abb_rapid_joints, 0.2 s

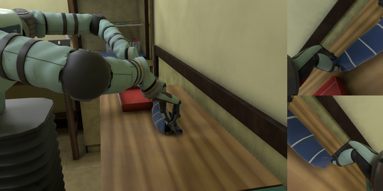R joints 77 45 -77 99 61 -81 105, 574 -99 844, 3 0 -100, 100 0 3, 0, tips 12 32 105, 14 43 105, 2 38 105. L joints 89 45 -92 98 63 -73 112, 575 88 844, 3 0 -100, -100 0 -3, 0, tips 12 -29 105, 22 -39 105, 4 -41 105. Torso joints 217. Base. Camera 389 -828 1191, 13 94 -32, 99 -15 -3
T_ROB_R: MoveAbsJ [77.3,45.5,-77.3,98.9,61.4,-81.4,104.7], vmax, fine, tool0;
T_ROB_R: g_MoveTo 0.0;
T_ROB_R: Set_thumb [11.6,32.0,105.3];
T_ROB_R: Set_index [14.3,43.3,105.5];
T_ROB_R: Set_middle [2.3,37.9,105.0];
T_ROB_L: MoveAbsJ [89.1,44.7,-92.5,97.8,63.5,-73.2,111.7], vmax, fine, tool0;
T_ROB_L: g_MoveTo 0.0;
T_ROB_L: Set_thumb [11.6,-29.4,105.1];
T_ROB_L: Set_index [21.8,-39.1,104.6];
T_ROB_L: Set_middle [4.2,-41.0,104.9];
Set_torso [216.6];
Set_base [0.0,0.0,0.0];

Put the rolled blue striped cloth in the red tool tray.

T_ROB_R: g_MoveTo 0.1;
T_ROB_R: Set_thumb [14.2,50.1,98.7];
T_ROB_R: Set_index [16.6,29.8,99.8];
T_ROB_R: Set_middle [3.6,33.4,102.6];
T_ROB_L: Set_thumb [14.0,-47.2,98.7];
T_ROB_L: Set_index [16.9,-30.2,101.1];
T_ROB_L: Set_middle [4.2,-36.2,102.3];
Set_base [-0.1,0.0,0.0];
